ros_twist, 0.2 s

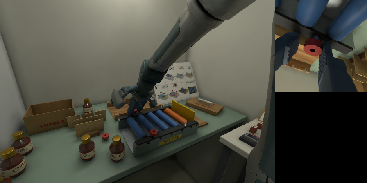R 537 -19 77, 47 11 -88, -20 98 1, 38. Base. Camera 60 212 377, 82 -46 -34, -48 -88 3

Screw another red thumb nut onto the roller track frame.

twist: {linear: {x: -0.003, y: 0.005, z: 0.001}, angular: {x: -0.03, y: 0.04, z: 0.15}}
gripper: {position: 0.038}
cmd_vel: {linear: {x: 0.000, y: 0.000}, angular: {z: 0.00}}
